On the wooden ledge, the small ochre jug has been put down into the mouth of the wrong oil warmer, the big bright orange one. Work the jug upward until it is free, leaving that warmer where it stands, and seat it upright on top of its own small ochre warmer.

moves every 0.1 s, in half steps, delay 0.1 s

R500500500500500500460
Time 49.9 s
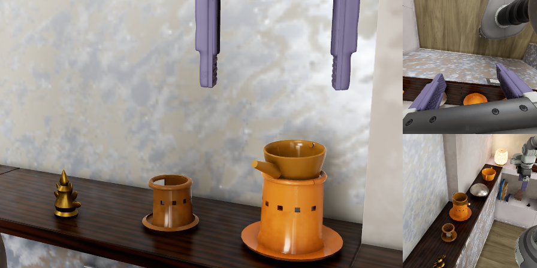C511 R515508350500600500401500515094e454391347

R499500510502500500460
R498502528502502498460
R497506558506504496500
R495510589509506491500
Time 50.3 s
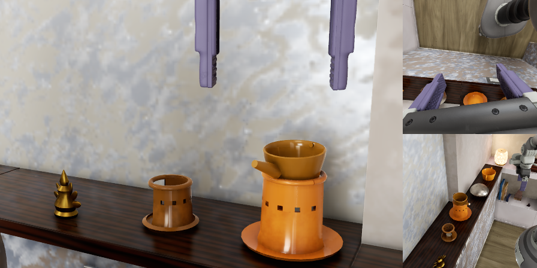C511 R515509354501600501401501516084e454391348

R495512613513508489460
R494514627517510487500
R495516635519512484500
R497520637521514484500
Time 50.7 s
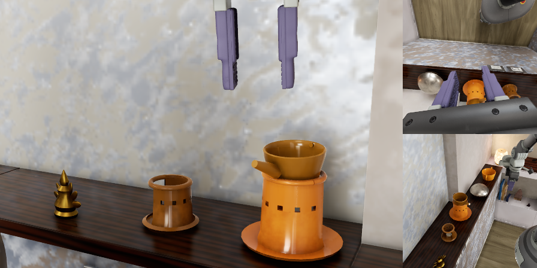C511 R514511375509599509403507522044e454391353

R499520637521514484500
R501522636521514482500
R501524636523514482500
R503526636523514482500
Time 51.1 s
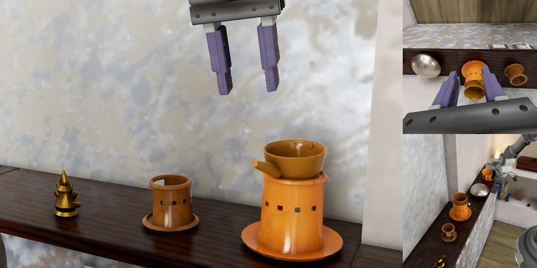C511 R514515399520596520406513531044e456393361

R505530636523514482500
R509534634523514482500
R513540631521514482500
R517544627521512482500
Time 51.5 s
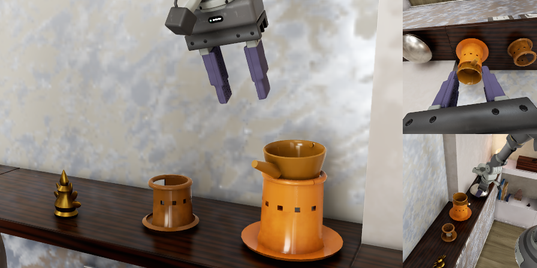C511 R516521422531590529411518541044e460399374

R522552619519512484500
R527560606517510487500
R531560582513508489500
R529552556511506491500
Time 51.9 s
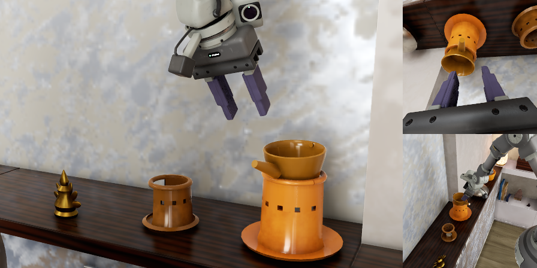C511 R520531441540584535415520548044e465410388

R521534530507504493500
hold
hold
hold
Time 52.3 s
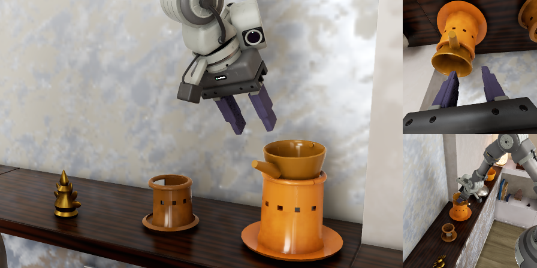C511 R522536445543582537416521550044e468414392

R502502500
R504510506
R509520511
R518536521500500498500
R526550526502500496500
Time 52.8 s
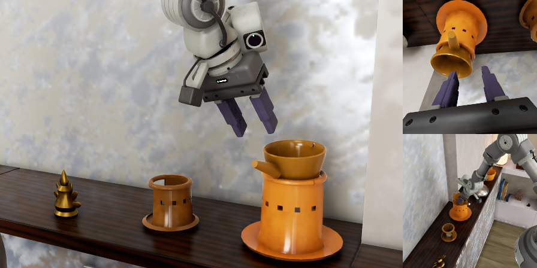C511 R524538447543582537416521550044e470418394

R528554528
R526550524
R519538516
R515526511500500500460
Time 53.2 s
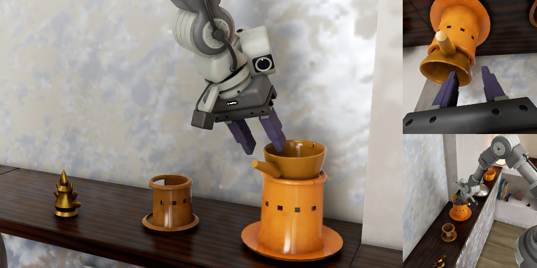C511 R528547451545581538417522551044e474427398

R509514507500500500460
R504506504500500500460
hold
R500500500500500500460
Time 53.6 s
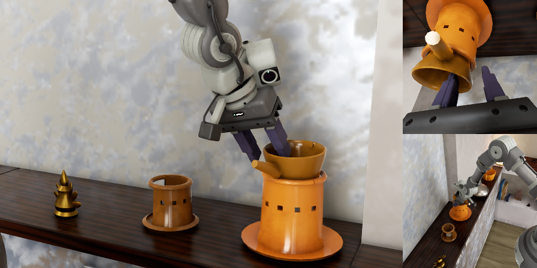C511 R530550453544581538417522551029e475429399

hold
hold
hold
hold
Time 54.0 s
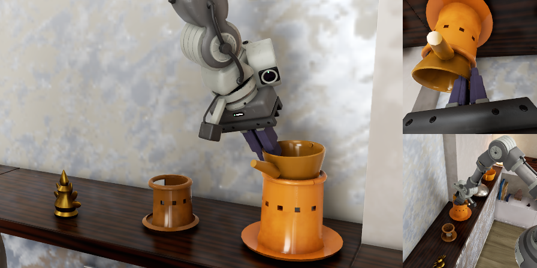C511 R530550453545581538417523551009e475429399

hold
R500494500
R500484498
R500470498
R500458498
R498454498
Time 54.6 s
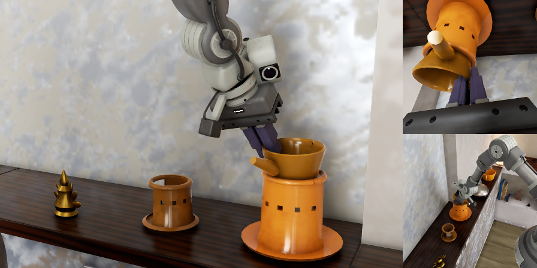C511 R530547452544581538417522551009e474426398

R498458500
R500472500
R500486500
hold
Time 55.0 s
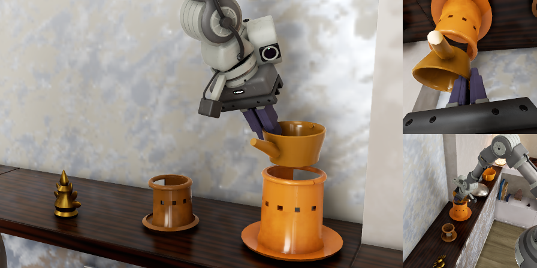C511 R530541452544581538417522551009e471422397

hold
R484496505500498498500
R467494511500494498500
R436492521498488500500
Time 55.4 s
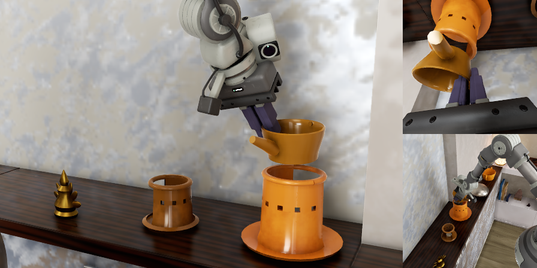C511 R528540453544581538416522550009e470421397

R412490529496482502500
R391492537494476502500
R381496540494472502500
R377502540494470502500
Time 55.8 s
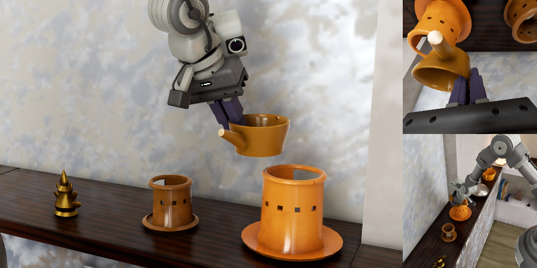C511 R510539459538583541410522538009e462418400

R377508540494470502500
R377518540494472502500e464500525
R381530540494474502500e468512531
R397550535496480502500e477530540
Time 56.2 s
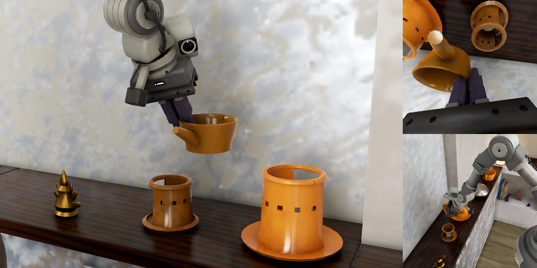C511 R489542466530585544405522521009e455417405

R416564527498486502500e482544548
R443568517
R471560508500496500500
R490544503
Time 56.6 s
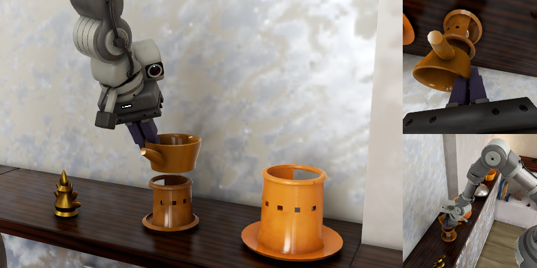C511 R477553470526585545403522515009e453425412

R498530500
hold
R500506498
hold
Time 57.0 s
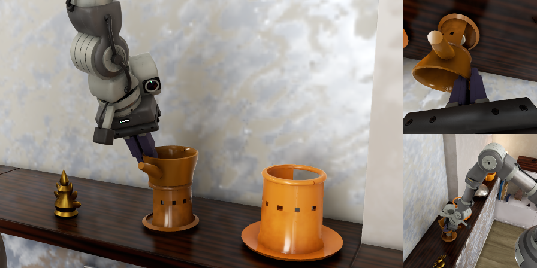C511 R477557471526585546404522514009e454428414

hold
R500498500500500500500
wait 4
R500500500500500500535
hold
hold
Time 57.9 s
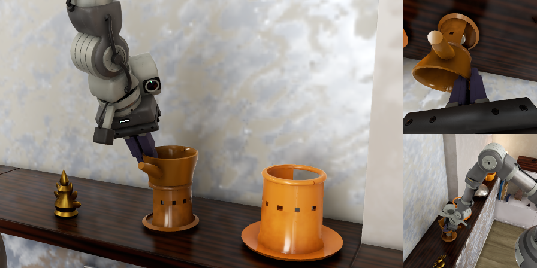C511 R477557471526585546403522514015e455428414

hold
hold
hold
R500496496
R495486490
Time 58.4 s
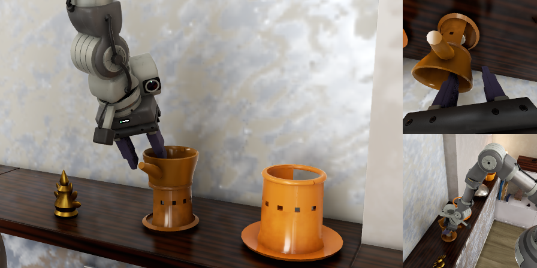C511 R477557471526585546403522514044e454428414

R490468481500500500540
R483440467500500500540
R476414456500500500540
R472400448500500500540
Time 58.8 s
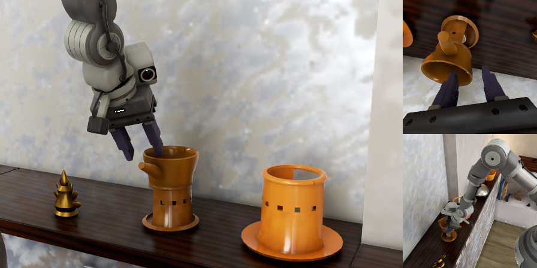C511 R475548466526585546403522514044e452419408

R469402446498500500540
R474422454498500500538
R479446466
R488470481
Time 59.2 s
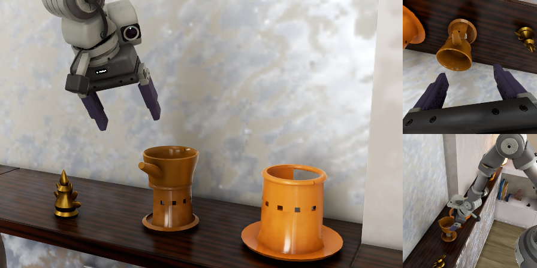C511 R470533458526585546403522514084e444406398

hold
hold
hold
hold
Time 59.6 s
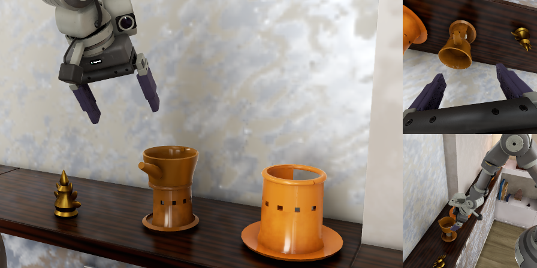C511 R469532457526585545403522514094e443405397

hold
hold
hold
hold
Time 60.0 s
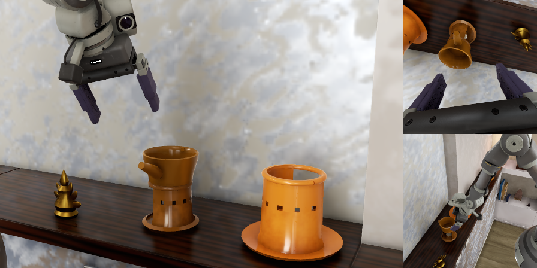C511 R469532457526585545403522514094e443405397

hold
hold
hold
hold
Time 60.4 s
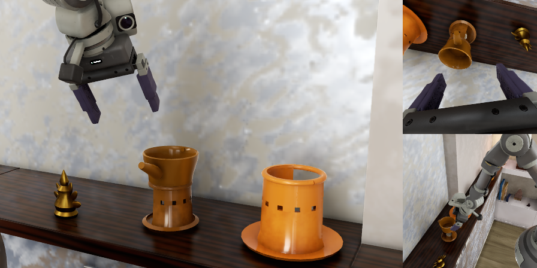C511 R469532457526585545403522514094e443405397

done
